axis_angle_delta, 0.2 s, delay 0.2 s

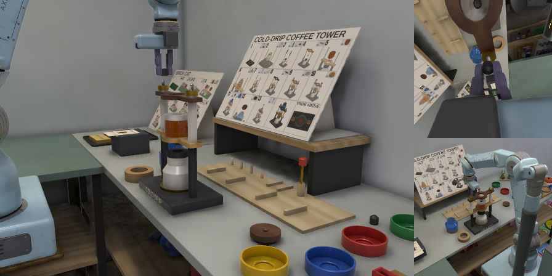R 498 54 1113, 0 0 -100, -100 6 0, 16. Camera 115 -840 1146, 48 85 -21, 87 -49 0

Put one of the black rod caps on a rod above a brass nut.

position: -0.2 0.4 -0.1; rotation: 0.84 0.27 0.47 0.1; gripper: 1.0
